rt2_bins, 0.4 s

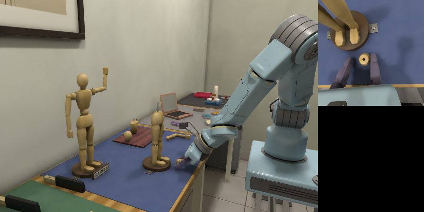R 398 272 838, 69 5 -72, 8 -100 0, 43. Base. Camera 159 1008 1223, 40 -88 -24, -91 -42 2

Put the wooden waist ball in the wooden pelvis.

0 128 128 127 128 128 128 242 128 128 128
